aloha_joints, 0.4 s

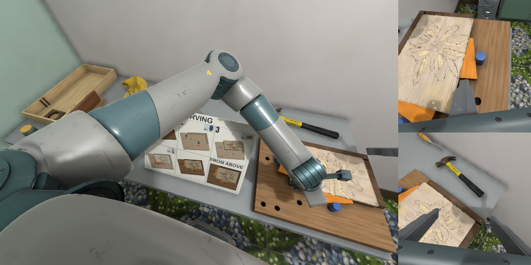R joints 63 72 -64 98 -90 60 -16, 650 -449 203, 41 33 -85, 61 -79 -1, 128. L joints 84 -10 -117 101 -134 51 70, 450 -278 64, 24 -47 -85, -89 -46 0, 0. Torso joints 729. Base. Camera 123 25 685, 54 24 -81, 41 -91 0
[1.470, -0.175, -2.035, 1.765, -2.346, 0.883, 1.222, 0.00, 1.097, 1.260, -1.117, 1.718, -1.566, 1.050, -0.272, 1.00, 0.729, 0.000, 0.000, 0.000]

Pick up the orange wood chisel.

[1.632, -0.095, -1.948, 1.962, -2.241, 0.942, 1.256, 0.00, 1.094, 1.260, -1.117, 1.719, -1.568, 1.048, -0.271, 1.00, 0.731, 0.000, 0.000, 0.000]
